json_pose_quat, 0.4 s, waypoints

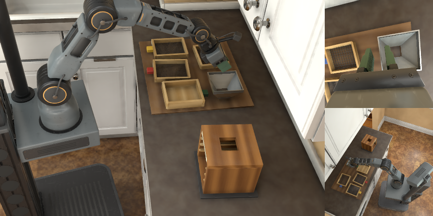R 667 -69 112, 58 -11 -80, -19 -98 0, 30. Base. Camera 42 -1103 1043, 25 67 -70, 95 -32 3
{"arm": {"position": [0.667, -0.069, 0.112], "rotation": [0.029, 0.945, -0.091, 0.312], "gripper": 0.030}, "base": [0.000, 0.000, 0.000]}

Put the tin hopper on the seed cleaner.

{"arm": {"position": [0.670, -0.069, 0.086], "rotation": [0.031, 0.944, -0.096, 0.313], "gripper": 0.000}, "base": [0.000, 0.000, -0.001]}
